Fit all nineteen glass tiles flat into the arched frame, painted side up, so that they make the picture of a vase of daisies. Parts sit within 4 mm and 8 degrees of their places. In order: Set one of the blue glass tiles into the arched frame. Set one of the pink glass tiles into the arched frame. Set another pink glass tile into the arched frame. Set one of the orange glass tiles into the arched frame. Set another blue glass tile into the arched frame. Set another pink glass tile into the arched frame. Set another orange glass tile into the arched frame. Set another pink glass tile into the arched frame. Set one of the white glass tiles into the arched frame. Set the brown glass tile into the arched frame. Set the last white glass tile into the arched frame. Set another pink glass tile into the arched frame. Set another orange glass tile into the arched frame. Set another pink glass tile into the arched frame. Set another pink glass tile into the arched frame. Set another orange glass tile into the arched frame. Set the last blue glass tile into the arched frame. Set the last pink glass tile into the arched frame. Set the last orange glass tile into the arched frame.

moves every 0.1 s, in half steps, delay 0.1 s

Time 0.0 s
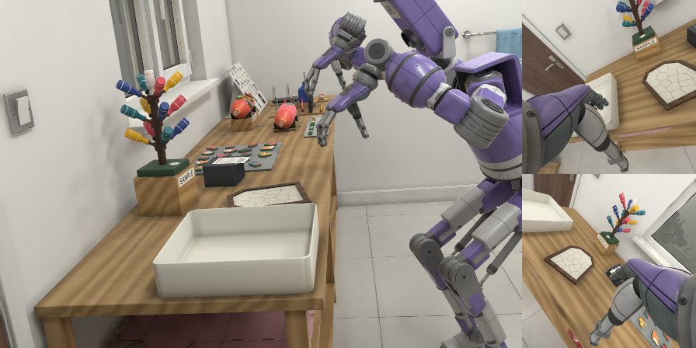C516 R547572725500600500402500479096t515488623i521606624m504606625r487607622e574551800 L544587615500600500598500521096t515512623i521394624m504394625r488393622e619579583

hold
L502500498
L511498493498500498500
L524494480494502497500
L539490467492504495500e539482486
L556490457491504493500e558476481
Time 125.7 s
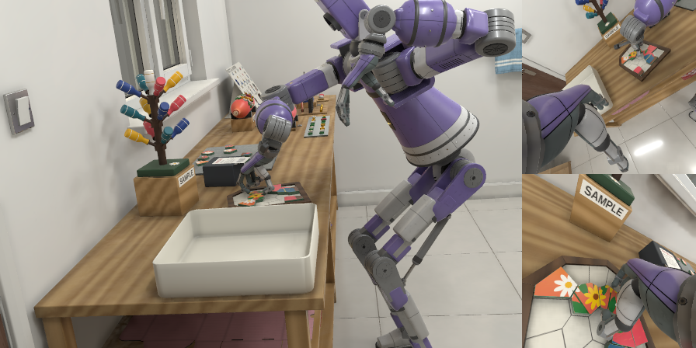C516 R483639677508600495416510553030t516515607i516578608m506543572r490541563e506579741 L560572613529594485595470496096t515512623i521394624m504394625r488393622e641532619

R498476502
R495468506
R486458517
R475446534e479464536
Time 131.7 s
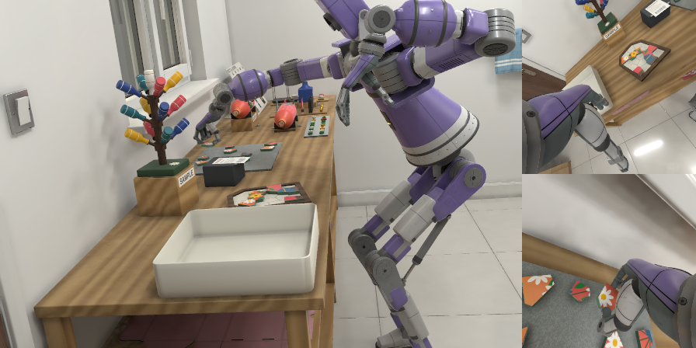C516 R435628823508600497409509541025t516519607i516573607m506544566r490541558e527566828 L560572613529594485595470496096t515512623i521394624m504394625r488393622e641532619

R535460381500456498500
R537466377500454498500m500501498r500501499e502488502
R537472377498454500500e494484497
R538476375498454500500
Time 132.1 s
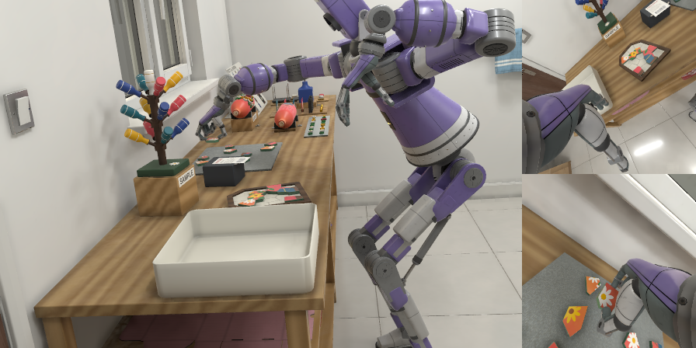C516 R443620798509600500401509510025t517519607i516573607m506544564r490542557e529563831 L560572613529594485595470496096t515512623i521394624m504394625r488393622e641532619

R538478371498454498500
R538480371500454498500
R540486373500452498500
R537490377498454500500e463498464
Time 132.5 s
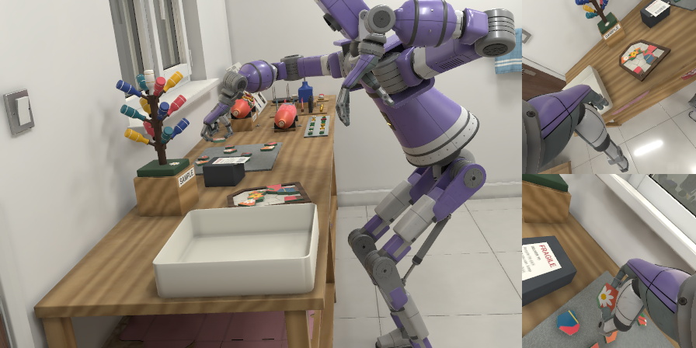C516 R451615771509600503403510477025t517519607i516573607m506545563r490542556e525562827 L560572613529594485595470496096t515512623i521394624m504394625r488393622e641533619

R538494375498454500500e458500456
R538496375498454500500e456502452
R540500371498452500500e451504439
R540500375500454500500e452504433
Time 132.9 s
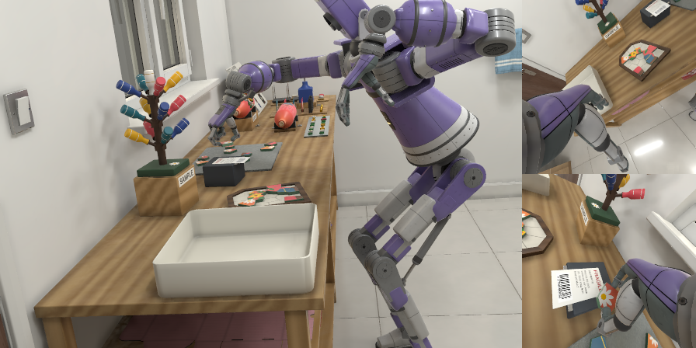C516 R458613747508600505415510448025t517519607i516573607m506545563r490542556e516562818 L560572613529594485595470497096t515512623i521394624m504394625r488393622e641532619

R540500373500454500500e453506425
R537502377500454498500e455504420
R538502373498454500500
R537508377498456500500
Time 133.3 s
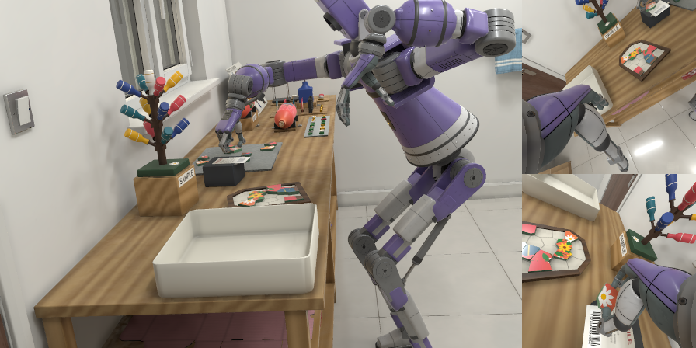C516 R467613717506599508441510420025t517519607i516573607m506545563r490542556e506563802 L560572613529594485595470496096t515512623i521394624m504394625r488393622e641533619

R539514379498456500500
R539522379500454500500e478512394
R537530377500454500500
R535538381498458500500
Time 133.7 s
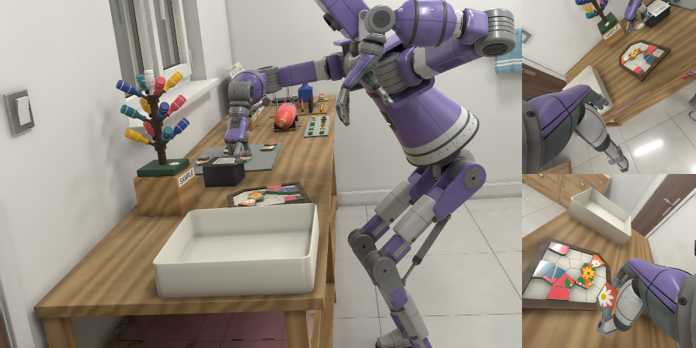C516 R476617690503599510472510405025t517519607i516573607m506545563r490542556e499566780 L560572613529594485595470496096t515512623i521394624m504394625r488393622e641533619

R537548383498458500500
R531550398498462502500
R528552414498468502500
R520544438500478502500
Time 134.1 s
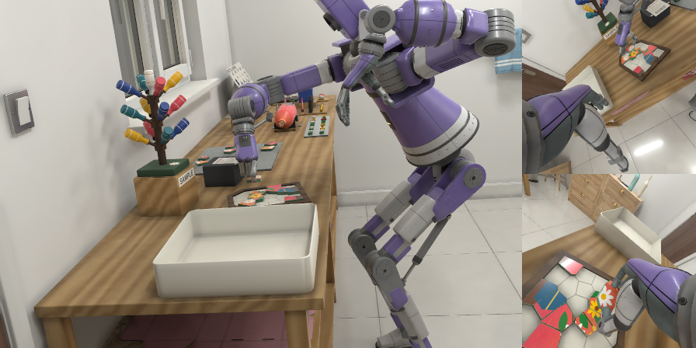C516 R483626665500600510503510401025t517519607i516573607m506545563r490542556e500573755 L560572613529594485595470497096t515512623i521394624m504394625r488393622e641532619

R514530457500484502500
R506520476498490500500e511504469
R503518490498496500500
R500514498
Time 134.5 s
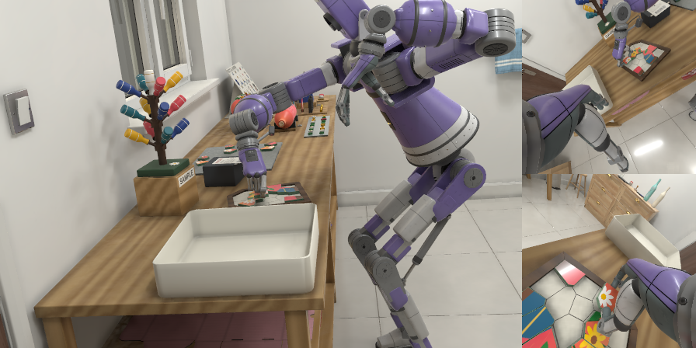C516 R486633655499600509516510402025t517519607i516573607m506545563r490542556e505577743 L560572613529594485595470496096t515512623i521394624m504394625r488393622e641532619

hold
hold
hold
R498504500
R498506500500498500500t500511496i502491498r500501499
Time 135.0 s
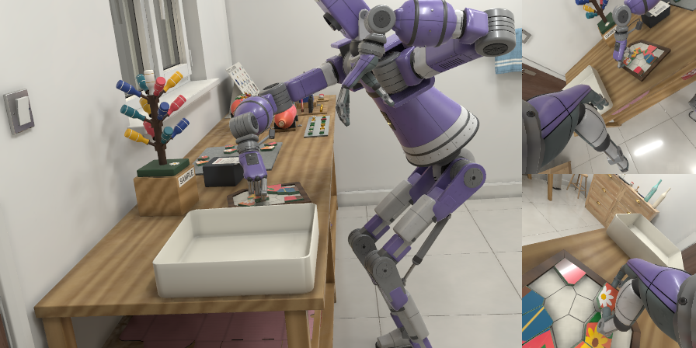C516 R486635654499600509517509402025t517519607i516573607m506545563r490542556e505577742 L560572613529594485595470496096t515512623i521394624m504394625r488393622e641532619

R500508500
R500508500
R500508500
R500506502
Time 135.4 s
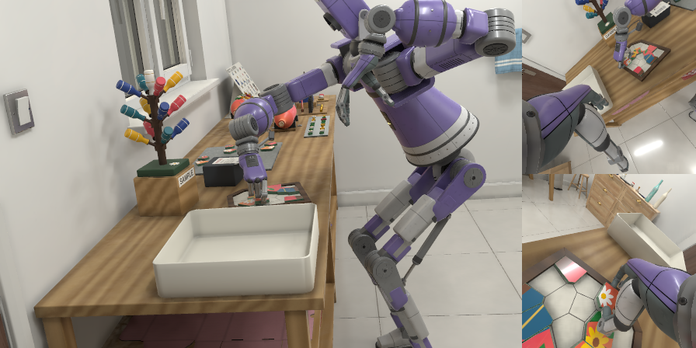C516 R486637654498600509517509402025t517520607i517574608m506545563r490543555e505578742 L560572613529594485595470496096t515512623i521394624m504394625r488393622e641532619

R500504502
R498504502
R498504500
hold
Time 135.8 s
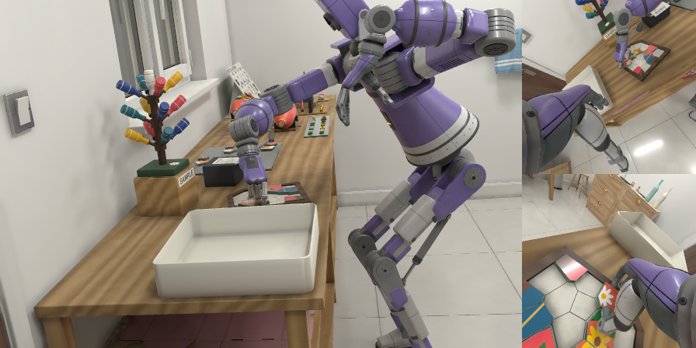C516 R486638655498600509517509402025t517520607i517574608m506545563r490543555e506579742 L560572613529594485595470496096t515512623i521394624m504394625r488393622e641532619

R500502498
hold
hold
hold
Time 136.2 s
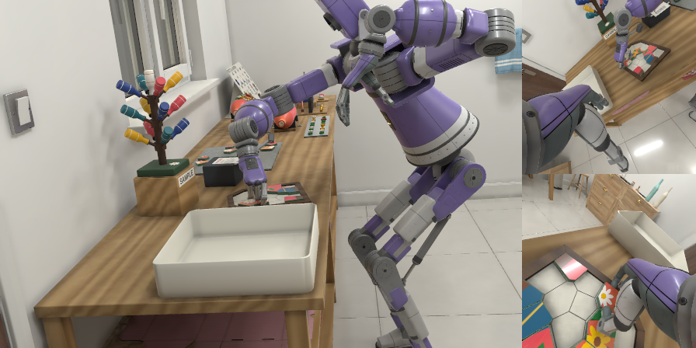C516 R486639654498600509517509402025t517520607i517574608m506545563r490543555e506579741 L560572613529594485595470496096t515512623i521394624m504394625r488393622e641532619

Rt500505498i500495498
R500498500t500501500i500499500
Rt500499500i500501500
Rt500498500i500502500
Rt499498500i500502500
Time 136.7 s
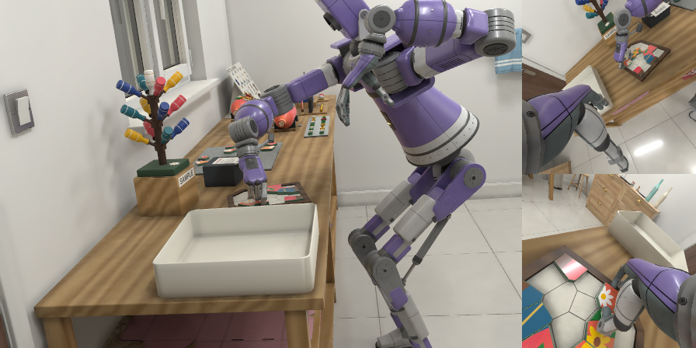C516 R486638654498600509517509402026t517519607i517575609m506545563r490543555e506579741 L560572613529594485595470496096t515512623i521394624m504394625r488393622e641532619

Rt500498500m500500502r500499502
R500496500t500499500m500499506r500499505
R500486500i500500499m500498507r500499505
R503482508500498500500t499501499i499499499m500499507r500499505
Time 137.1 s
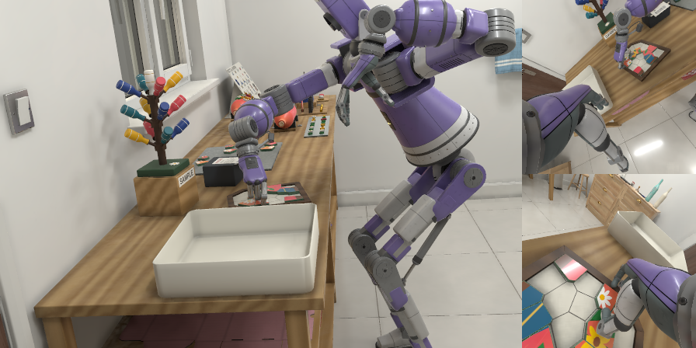C516 R486638654498600509517509402028t517517607i517577608m506544567r490542559e506579741 L560572613529594485595470496096t515512623i521394624m504394625r488393622e641532619

R508482523500496500500m500500506r500499505
R512486545500492500500r500499505
R520486570500488500500r500499503
R525488595500482500500r500499502e479496598
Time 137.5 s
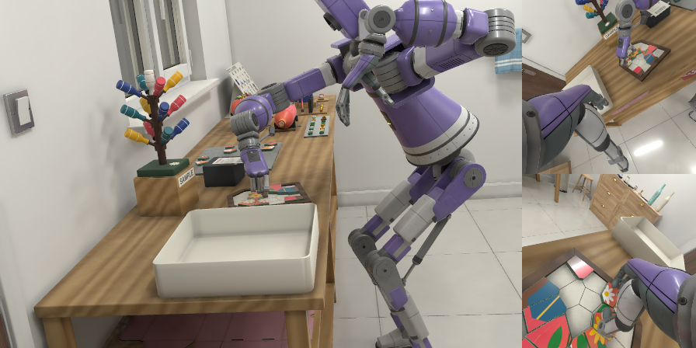C516 R488634661498600509522509403027t516518606i516576608m506543574r490541565e503578748 L560572613529594486595470496096t515512623i521394624m504394625r488393622e641532619

R529488617502478500500e485494615
R528488627502476498500e495496618
R526490631500476498500e507498621
R522492637500474498500e517496622
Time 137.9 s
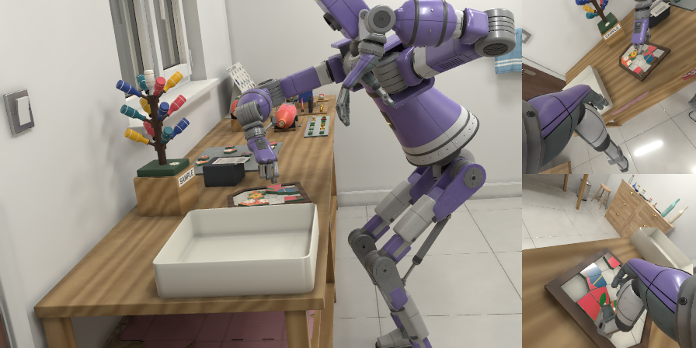C516 R494631686495600509537510407027t516518606i516576608m506543574r490540566e500577772 L560572613529594486595470496096t515512623i521394624m504394625r488393622e641533619

R517494638502472498500e526494615
R512496634502472498500e532492605
R508496635502472498500e539490602
R500498635502472498500e544488592
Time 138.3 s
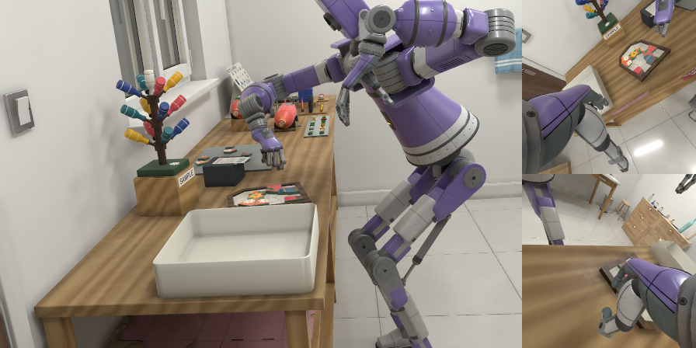C516 R497630715494600507554510417027t516518606i516576608m506543574r490540566e506576797 L560572613529595486595470496096t515512623i521394624m504394625r488393622e641532619

R493500636502472498500e548486585
R488500635500472498500e549484575
R484502633500472498500e546486563
R476504634502470498500e541486552
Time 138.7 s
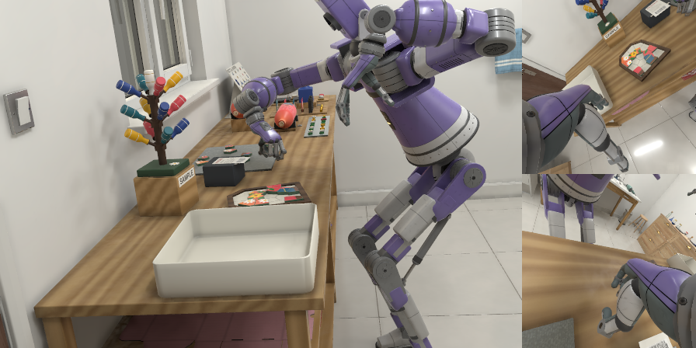C516 R496629741493600506568509428027t516518606i516576608m506543574r490540566e516573816 L560572613529594486595470496096t515512623i521394624m504394625r488393622e641532619

R467504636502470498500e536486542
R460506629502470500500e524486526
R452508628502470500500
R446510626502470500500
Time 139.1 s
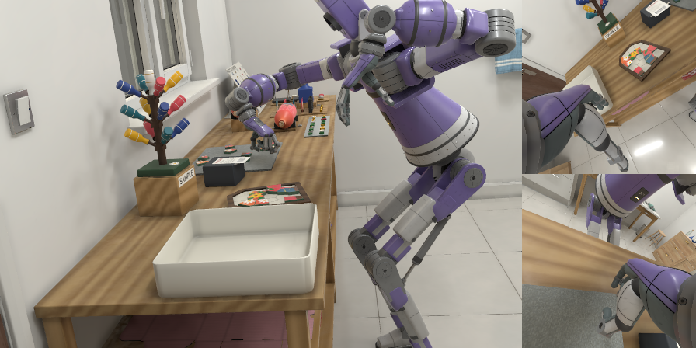C516 R489631772491600505584510447027t516518606i516576608m506543574r490540566e524570826 L560572613529594486595470496096t515512623i521394624m504394625r488393622e641533619

R440514623502470500500
R439514613502472500500
R443514595502476500500
R453510574502482500500e474496476
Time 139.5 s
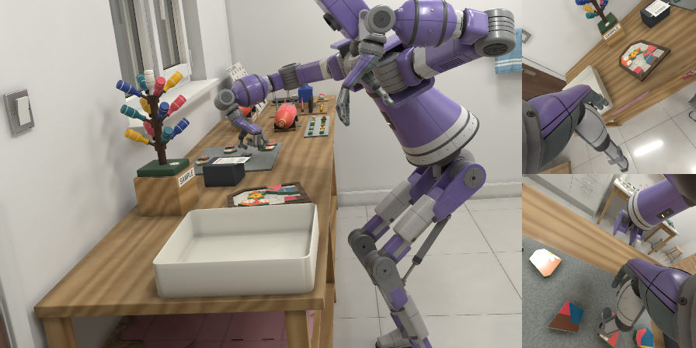C516 R477633797491600503593509465027t516518606i516576608m506543574r490540566e524570825 L560572613529594485595470496096t515512623i521394624m504394625r488393622e641533619

R465506553502486500500
R477504530
R491512513502496500500
R498514502
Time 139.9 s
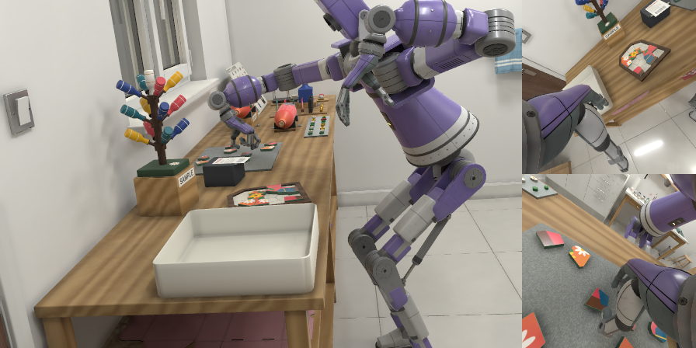C516 R471634807491600502596509473027t516518606i516576608m506543574r490540566e519569821 L560572613529594485595470496096t515512623i521394624m504394625r488393622e641533619

hold
hold
hold
R499512508
R501522512
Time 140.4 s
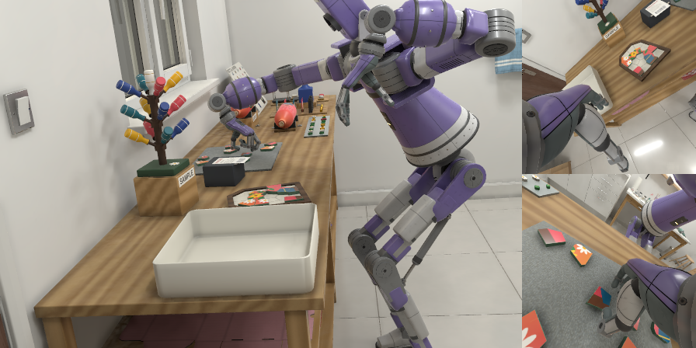C516 R471636807491600502596509474027t516518606i516576608m506543574r490540566e519570820 L560572613529594485595470496096t515512623i521394624m504394625r488393622e641533619

R501522510
R500516504
R500510500
hold
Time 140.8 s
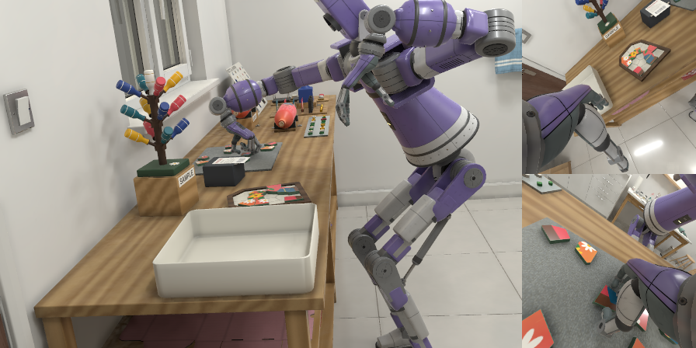C516 R471640809491600502596509474027t516518606i516576608m506543574r490540566e519572819 L560572613529594485595470496096t515512623i521394624m504394625r488393622e641533619

hold
hold
Rt501504500i501495500
hold
Ri501495500
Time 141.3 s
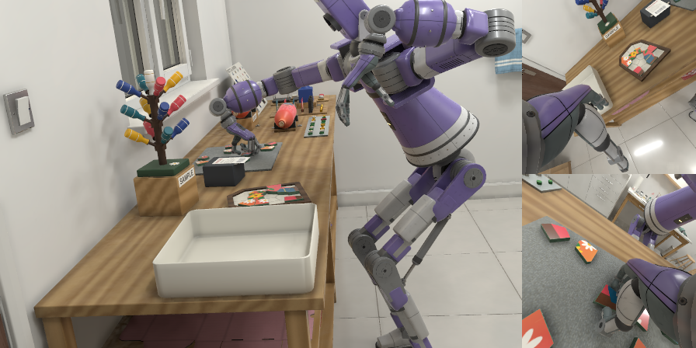C516 R471641809491600502596509474024t516520606i517573608m506543574r490540566e519572819 L560572613529594485595470496096t515512623i521394624m504394625r488393622e641533619

Rt500502500i500495500
Rt500502500i500495500
Rt500499500i500499500
Rt500503499i501496498m500500498r500500498
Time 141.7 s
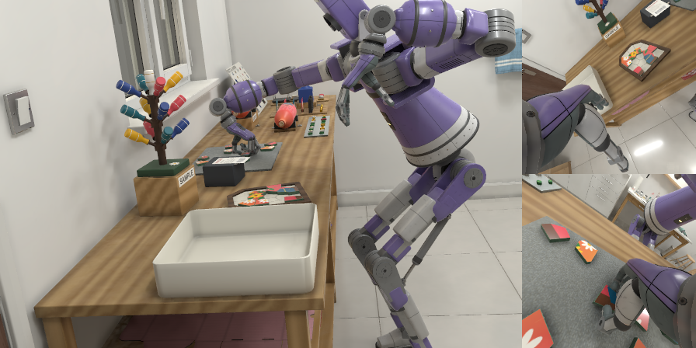C516 R471640809491600502596509474020t517522606i517569608m506543574r490540566e519572819 L560572613529594485595470496096t515512623i521394624m504394625r488393622e641533619

Rt500507498i501493497m500500497r500500497
R500494500t500508498i501492497m500500497
R500484500t501510497i502490496m500500497r500500497
R507480495500504500500m500500497r500500497
